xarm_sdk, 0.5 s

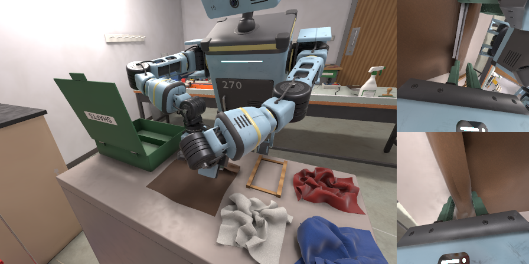R 434 -83 15, 0 0 -100, 100 0 0, 40. L 465 38 53, -76 0 -64, -64 0 76, 16. Base. Camera 946 226 420, -78 -44 -44, -47 88 -5
right.set_servo_cartesian([433.5, -82.9, 14.8, -179.9, 0.3, 90.0])
right.set_gripper_position(307)
left.set_servo_cartesian([464.9, 37.5, 52.9, 130.1, 0.1, -90.2])
left.set_gripper_position(127)
base.move(0.0, 0.0, 0.0)

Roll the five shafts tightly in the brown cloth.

right.set_servo_cartesian([433.5, -82.9, 14.8, -179.8, 0.3, 89.8])
right.set_gripper_position(285)
left.set_servo_cartesian([464.5, 32.4, 66.8, 144.3, 0.0, -90.7])
left.set_gripper_position(312)
